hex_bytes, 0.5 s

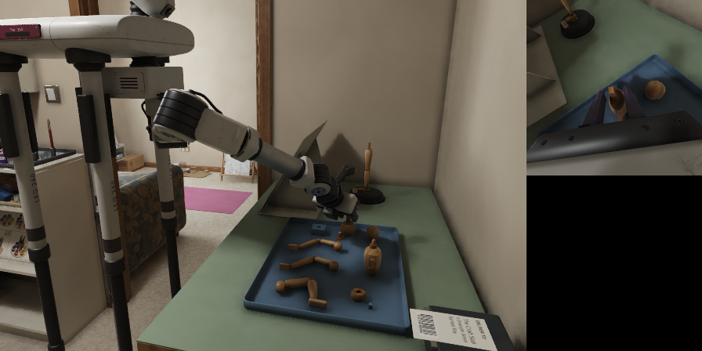R 239 415 1019, 49 65 57, 76 0 -65, 32. Base. Camera 477, 0 28 96, 100 1 0

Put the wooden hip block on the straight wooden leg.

800802818800800800FFF800800800
